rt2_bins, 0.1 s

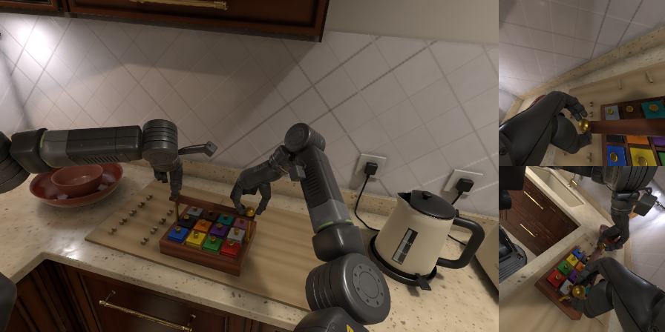R 555 -117 171, -1 0 -100, -18 98 0, 27, tips 15 26 125, 23 67 125, 6 68 125, -10 40 64, -22 40 57. L 556 97 170, 0 1 -100, -89 -46 0, 27, tips 15 -26 124, 23 -68 125, 6 -68 125, -10 -40 66, -21 -39 60. Base. Camera 46 -227 588, 85 20 -49, 28 -96 8

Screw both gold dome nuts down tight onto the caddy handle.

0 128 128 128 128 128 128 184 128 128 128 128 128 128 128 128 128 128 128 129 128 128 128 128 128 128 128 128 128 183 128 128 128 128 128 128 128 128 128 128 128 128 128 128 128 128 128 128
